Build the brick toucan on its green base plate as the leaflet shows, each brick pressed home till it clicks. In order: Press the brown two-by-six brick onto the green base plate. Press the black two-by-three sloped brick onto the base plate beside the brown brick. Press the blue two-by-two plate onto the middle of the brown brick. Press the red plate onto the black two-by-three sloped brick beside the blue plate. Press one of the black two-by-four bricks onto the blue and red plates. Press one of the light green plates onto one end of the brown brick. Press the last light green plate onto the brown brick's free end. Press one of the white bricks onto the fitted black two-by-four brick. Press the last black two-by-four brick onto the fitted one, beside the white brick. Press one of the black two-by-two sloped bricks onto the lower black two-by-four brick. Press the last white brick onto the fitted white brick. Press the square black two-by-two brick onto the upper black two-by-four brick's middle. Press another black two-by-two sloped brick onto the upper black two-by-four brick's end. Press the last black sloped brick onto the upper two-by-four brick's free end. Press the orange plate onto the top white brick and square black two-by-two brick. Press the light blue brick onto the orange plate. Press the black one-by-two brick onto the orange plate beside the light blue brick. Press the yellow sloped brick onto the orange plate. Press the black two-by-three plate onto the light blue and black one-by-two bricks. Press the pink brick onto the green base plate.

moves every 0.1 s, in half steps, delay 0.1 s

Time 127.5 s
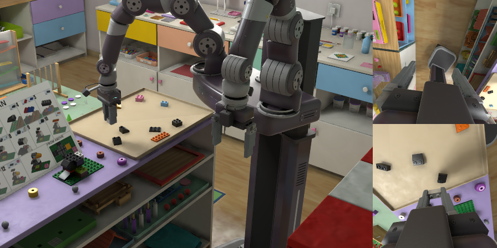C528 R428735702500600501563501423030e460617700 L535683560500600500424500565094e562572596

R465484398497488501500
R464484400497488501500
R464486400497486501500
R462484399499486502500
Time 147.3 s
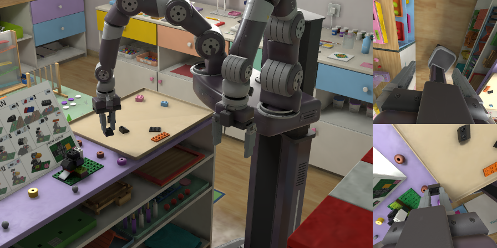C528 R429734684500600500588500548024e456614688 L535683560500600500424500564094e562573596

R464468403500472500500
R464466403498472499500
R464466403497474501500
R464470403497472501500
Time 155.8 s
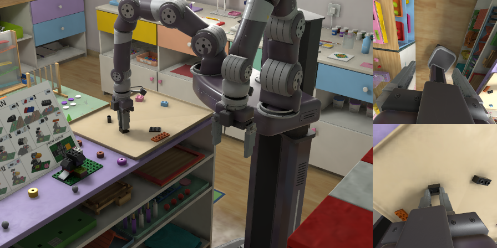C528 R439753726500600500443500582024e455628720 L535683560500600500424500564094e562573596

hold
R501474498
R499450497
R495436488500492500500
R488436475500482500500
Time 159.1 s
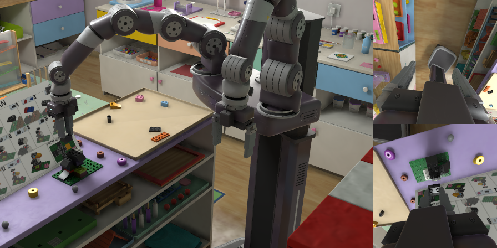C528 R398724651500600500439500421024e451626668 L535683560500600500424500565094e562573597

R502538501
R502530501
R502516501
R502504501
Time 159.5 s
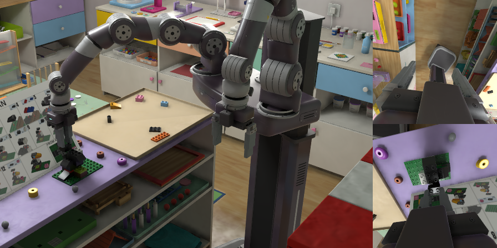C528 R397732650499600500440499420024e449632667 L535683560500600500424500565094e562573597

hold
hold
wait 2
R504500500500498500500
R507504499
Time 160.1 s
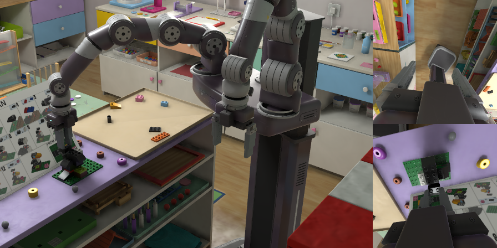C528 R397733650499600500440499420024e449633667 L535683560500600500424500564094e562573597

R507506499
R505506498
R504506497
R501504498
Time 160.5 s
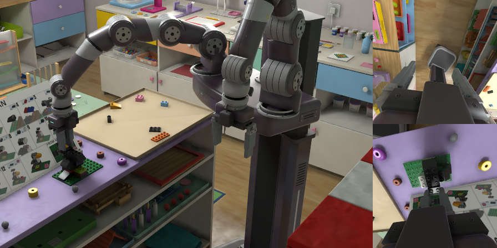C528 R398734650499600500441499419024e449633667 L535683560500600500424500565094e562573597

R504502502499500502500
R504500505
R503502504
R500504500
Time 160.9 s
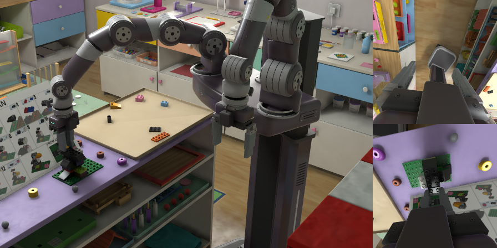C528 R398735650498600499441499419024e449633667 L535683560500600500424500564094e562573597

R500506500
R500508500
hold
R500504500
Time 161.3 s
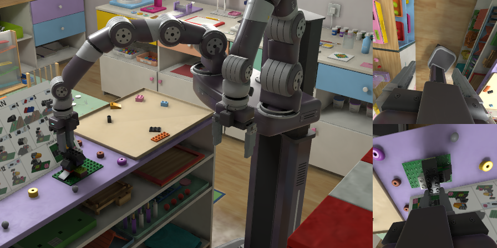C528 R398736650499600500441499419024e449634667 L535683560500600500424500564094e562573596

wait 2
R500500500
R500496500500500500510
R502496501500500500508
R502496501
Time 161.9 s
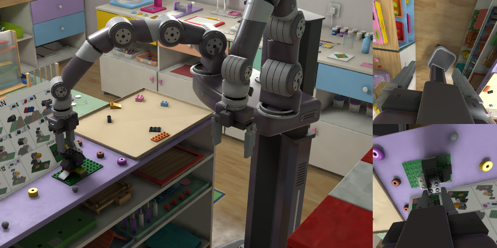C528 R398736650499600500441499419034e449635667 L535683560500600500424500564094e562573596

hold
R502492501
R502474501
R505456503500502500500
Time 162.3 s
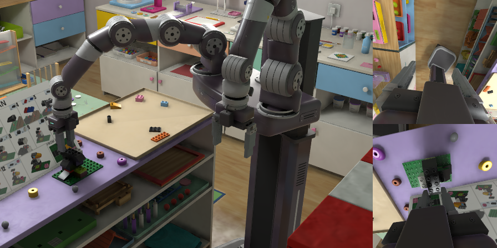C528 R398734650499600500441499419032e449634667 L535683560500600500424500564094e562573597

R521454516500512500500
R540462531500522500500
R555482542501530498500
R561502547501536498506
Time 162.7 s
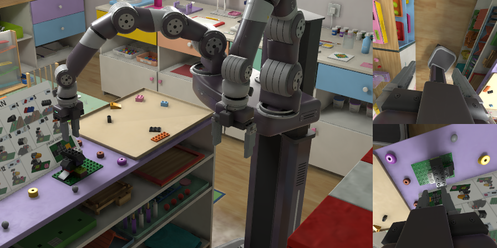C528 R403726654498600500432499427032e452623669 L535683560500600500424500565094e562573597

R562510550501536498500
R562512550499536497500
R563512548499536497500
R563510548501536498492
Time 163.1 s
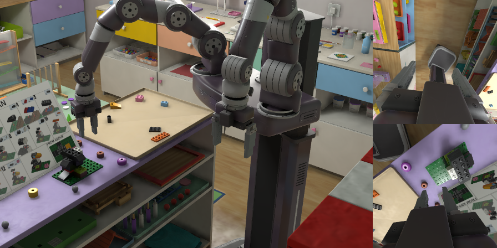C528 R417729665500600499414499449038e455615674 L535683560500600500424500564094e562573596

R563510551503536499500
R562512550501536498500
R563512548500538500500
R563512548500536500500
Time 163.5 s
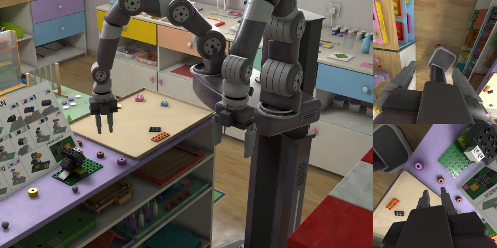C528 R430732676500600500403500475030e457611680 L535683560500600500424500564094e562573596

R561510547501536498500
R563510548501536498500
R561510547500536500500e498498533 Le500502500
R563512548500536500500e496502537
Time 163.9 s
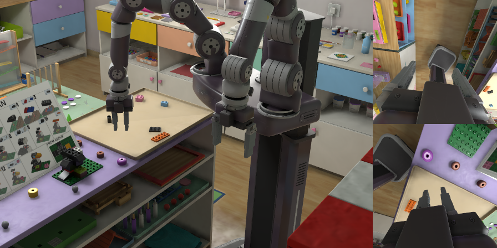C528 R444734686500600500400500503030e459610687 L535683560500600500424500565094e562573596

R562512550501536498500
R563512548500536500500
R564512546500536500500
R564512546500536500500
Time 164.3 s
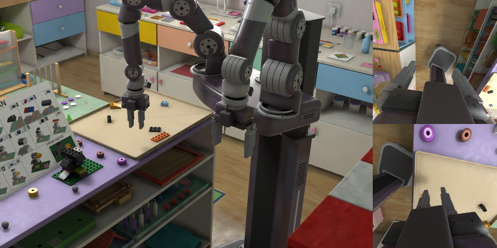C528 R457738697500600500405500530030e460611696 L535683560500600500424500565094e562573597

R561512547500536500500
R559514546501536498500
R556524544503532499500
R551534540503528499500
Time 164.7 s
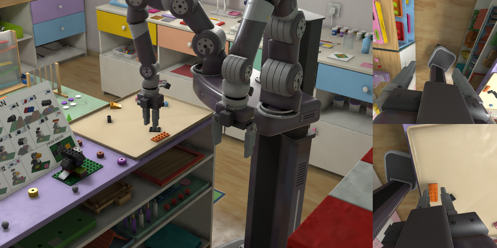C528 R470741708500600499417500555030e462614709 L535683560500600500424500565094e562573597

R532538525500518500500
R513534509500508500500
R504520502
hold
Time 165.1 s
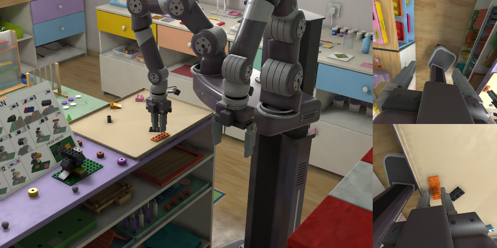C528 R476749712500600499424501565030e462623719 L535683561500600500424500564094e562573597

hold
hold
R502506501
R500516500
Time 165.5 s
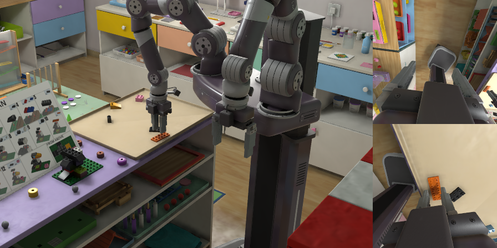C528 R476749712500600500424500565030e462624719 L535683560500600500424500564094e562573597

R500522500500502500500
R500522500
R501520498
R500516500502500501500
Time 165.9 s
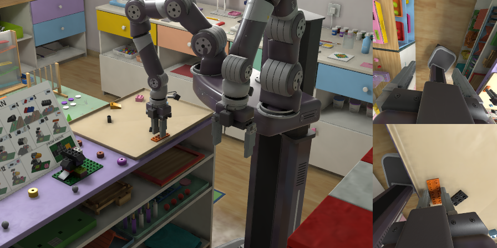C528 R476754712500600500424500565030e461629719 L535683560500600500424500565094e562573597

hold
hold
hold
R503498499500500500483
hold
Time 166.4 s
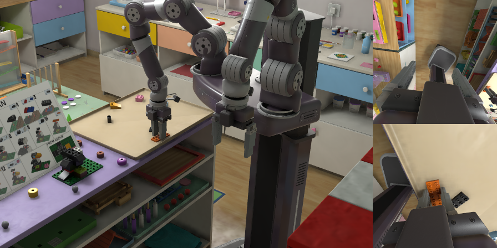C528 R476756712500600500424500565030e460632719 L535683560500600500424500564094e562573597

hold
R500498500
hold
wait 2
R503476499
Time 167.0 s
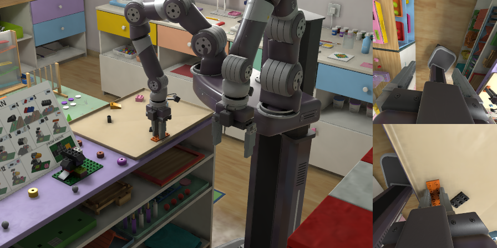C528 R476756712500600500424500565024e460631719 L535683560500600500424500564094e562573597

R499452497
R485438485
R467436468500498500500
R448450449
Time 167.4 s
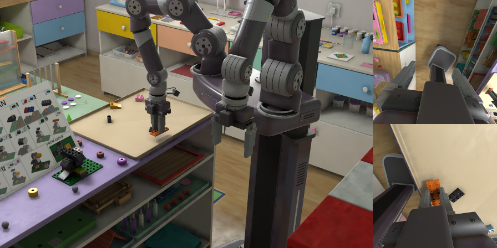C528 R474747711500600500424499565024e461622716 L535683561500600500424500564094e562573597

R434466437498498499500
R426474432498498499500
R424478431500498500500
R424478431499498502500
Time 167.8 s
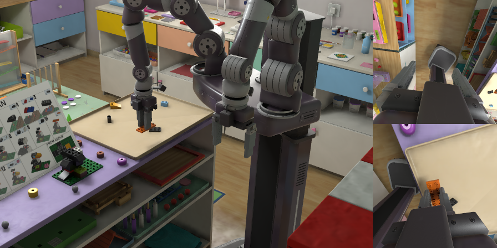C528 R461739698500600501423500564024e460612698 L535683560500600500424500565094e562573597

R426478432
R424476431500498500500
R424476431500496500500
R425478429
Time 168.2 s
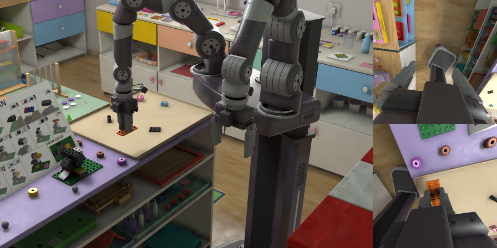C528 R444734683500600500423500563024e459609684 L535683560500600500424500565094e562573597

R427478430499498502500
R427478430
R425478429499498502500
R427478430499496502500
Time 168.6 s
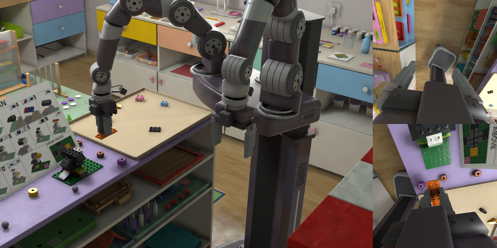C528 R427729667500600501421500562024e459611675 L535683560500600500424500565094e562573597

R427480433
R435494439
R447510451499498502500
R468522471
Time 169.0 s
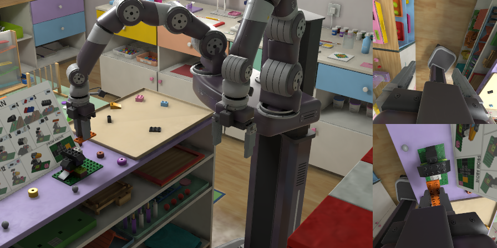C528 R411726652500600501420500561024e455618667 L535683560500600500424500565094e563573597

R488528489
R498518499
hold
hold
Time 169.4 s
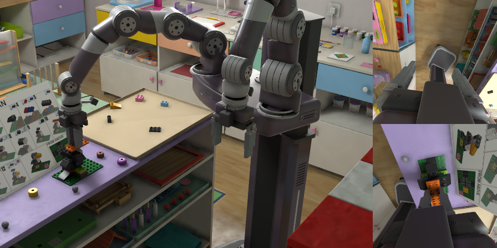C528 R407731648500600500420499560024e453625665 L535683560500600500424500565094e563573597

R502500501
hold
R503502504
R503504506498500499500
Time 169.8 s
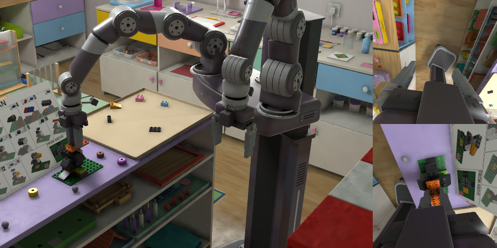C528 R407731648499600500420499560024e453625665 L535683560500600500424500564094e563573597

R503506504
R502506501
R501506498
R499506497
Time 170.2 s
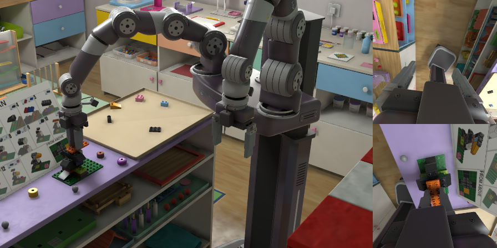C528 R407732648500600500420500560024e453626666 L535683560500600500424500564094e563573597

R500502500
R500500504
R503500504
R506500501
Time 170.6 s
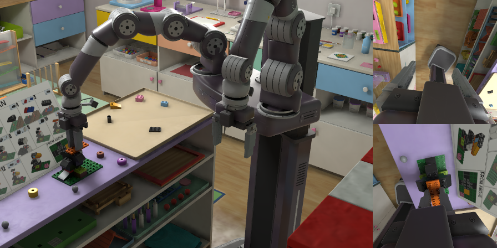C528 R406733648500600500420500560024e452627666 L535683560500600500424500564094e562573597

hold
R501500498
R500504500
R502508501
